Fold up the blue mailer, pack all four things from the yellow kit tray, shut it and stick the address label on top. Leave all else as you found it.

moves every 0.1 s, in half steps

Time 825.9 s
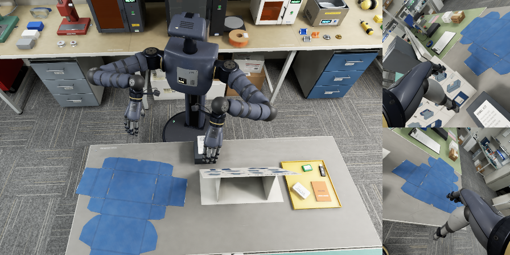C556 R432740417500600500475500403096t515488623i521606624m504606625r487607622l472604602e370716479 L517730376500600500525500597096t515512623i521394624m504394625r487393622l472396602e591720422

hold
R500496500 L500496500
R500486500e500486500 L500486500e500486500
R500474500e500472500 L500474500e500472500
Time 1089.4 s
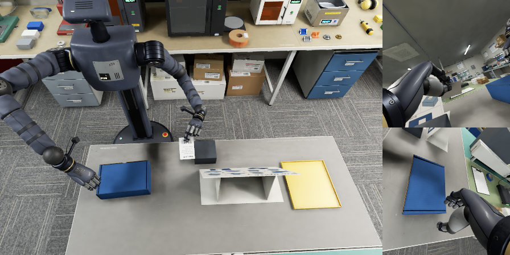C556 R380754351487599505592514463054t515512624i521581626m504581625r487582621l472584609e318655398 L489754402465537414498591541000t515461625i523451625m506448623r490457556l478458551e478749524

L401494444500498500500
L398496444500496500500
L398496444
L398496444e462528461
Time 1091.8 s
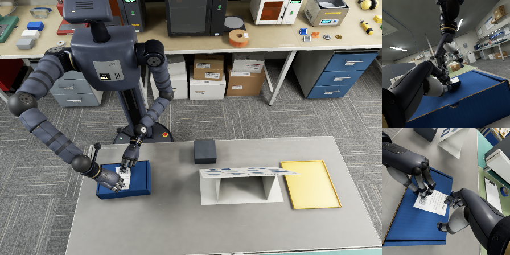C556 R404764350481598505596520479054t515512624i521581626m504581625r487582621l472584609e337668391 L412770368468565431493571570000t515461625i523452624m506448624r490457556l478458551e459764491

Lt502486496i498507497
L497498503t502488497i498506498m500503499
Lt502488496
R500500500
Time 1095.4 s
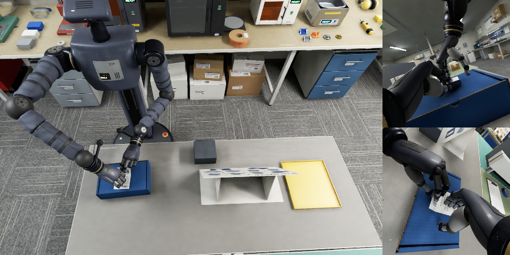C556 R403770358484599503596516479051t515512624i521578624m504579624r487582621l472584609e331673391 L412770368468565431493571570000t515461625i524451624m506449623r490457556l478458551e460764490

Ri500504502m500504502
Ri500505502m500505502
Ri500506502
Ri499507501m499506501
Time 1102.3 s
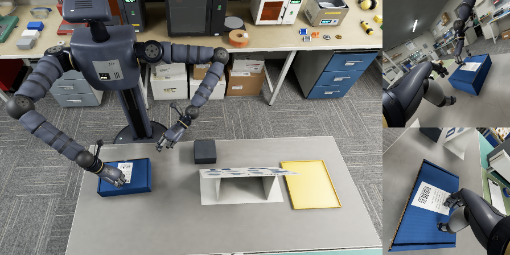C556 R404770358483598504596518479048t515512624i520573625m504577624r487582621l472584609e333673391 L463750392458585469549550572062t515492624i524415625m507415625r490460566l479461559e534688484

R544516516i500513500m499510502e537506499
R527516530i501515501
R511516544i501514501m500511502
R497516554i501513501m501510502
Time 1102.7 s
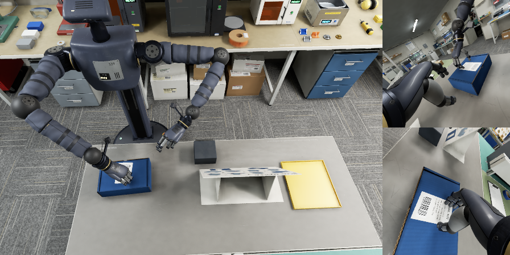C556 R411770362483598503596517478054t515512624i519581625m503582625r487582621l472584609e338671391 L464750392458585469549550572062t515492624i524415625m507415625r490460566l479461559e534688484

R493518558i502510500
R491518559
R491518559i502502500m502502501e535464509
R489516545i501497500m502501502e535470509
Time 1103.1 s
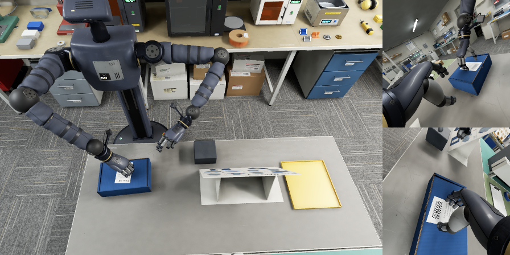C556 R411770372484599502596516478061t515512624i520591625m503586625r487582621l472584609e342661392 L464750392458585469549550572062t515492624i524415625m507415625r490460566l479461559e534688484

R490512525i502494500m502500502
R492492512i502493500m502499502
R493462507i501493500m502499501
R479442498501502499500i499496500m501497500
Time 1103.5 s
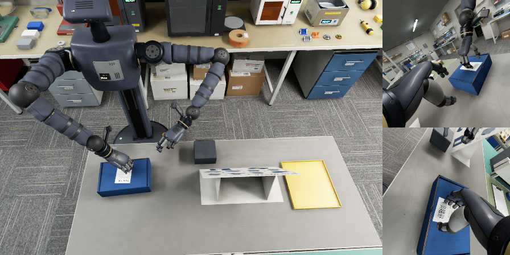C556 R409768376482598504596518479058t515512624i522585625m505586627r487582621l472584609e343656394 L464750391458585469549550572062t515492624i524415625m507415625r490460566l479461559e534688484

R453440496502508493500m499496499
R427454493505512488500m499497499
R410468490505514485500 L497500500
R402476487505516482500
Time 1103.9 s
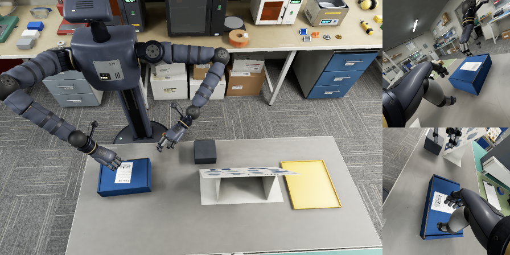C556 R396756374491599507595511472055t515512624i521582625m504582626r487582621l472584609e323651397 L464750392458585469549550572062t515492624i524415625m507415625r490460566l479461559e534688484

R402478487505518482500
R401478489505518482500e359538550
R404476490505518482500e364550561
R404476490505516482500e373556571
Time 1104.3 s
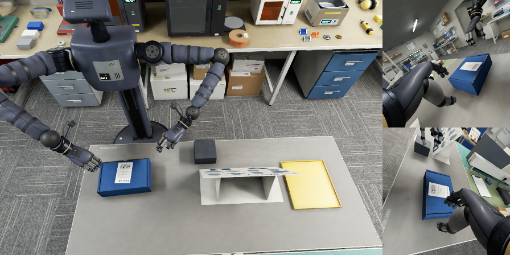C556 R376751372506599510591499459055t515512624i521582625m504582626r487582621l472584609e293659408 L464750391458585469549550572062t515492624i524415625m507415625r490460566l479461559e534688484

R403478488504516483500e390554578
R427484493502512487500
R466492498503506494500
hold
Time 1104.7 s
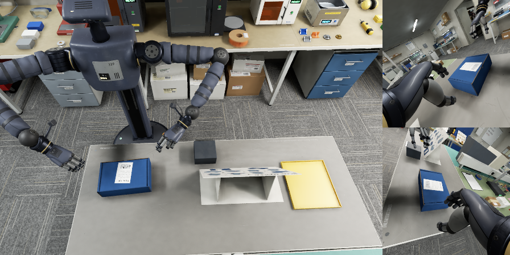C556 R361748371516598511587491452055t515512624i521582625m504582626r487582621l472584609e277667421 L463750392458585469549550572062t515492624i524415625m507415625r490460566l479461559e534688484

hold
hold
hold
hold
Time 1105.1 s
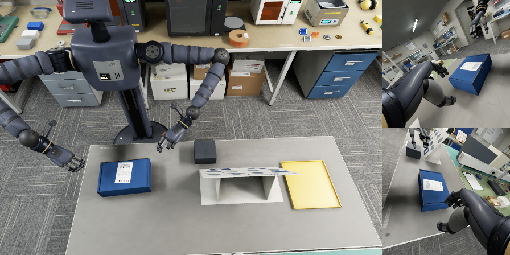C556 R361748371516598511587492452055t515512624i521582625m504582626r487582621l472584609e277667420 L464750391458585469549550572062t515492624i524415625m507415625r490460566l479461559e534688484

R497500500 L496498501
hold
L499500501
hold
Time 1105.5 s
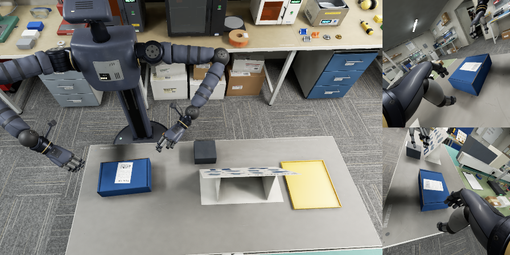C556 R361748371516598511587492452055t515512624i521582625m504582626r487582621l472584609e277667420 L463750392458585469549550572062t515492624i524415625m507415625r490460566l479461559e534688484

R500500500
hold
hold
hold
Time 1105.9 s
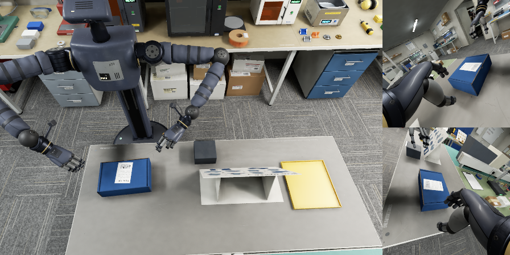C556 R361748371516598511587492452055t515512624i521582625m504582626r487582621l472584609e277667420 L463750392458585469549550572062t515492624i524415625m507415625r490460566l479461559e534688484

hold
hold
R499500501
hold
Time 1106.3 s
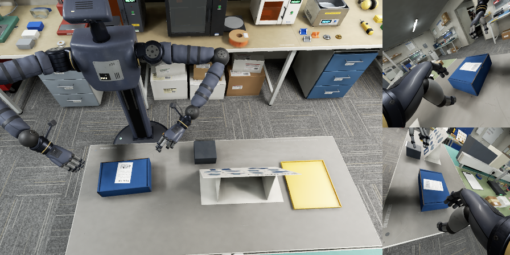C556 R361748371516598511587492452055t515512624i521582625m504582626r487582621l472584609e277667420 L463750392458585469549550572062t515492624i524415625m507415625r490460566l479461559e534688484

done
